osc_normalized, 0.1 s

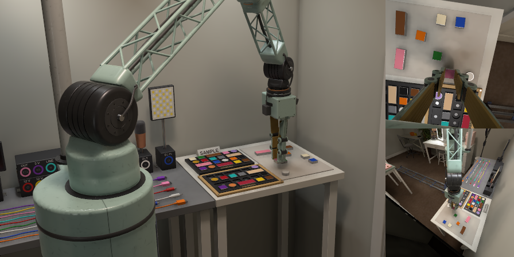R 776 422 61, 1 0 -100, -2 -100 0, 27. Base. Camera -182 -1168 795, 34 88 -32, 93 -37 -4

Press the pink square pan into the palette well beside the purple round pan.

[-0.127, 0.031, 0.000, 0.000, 0.000, 0.000, 0.80, 0.000, 0.000, 0.000]
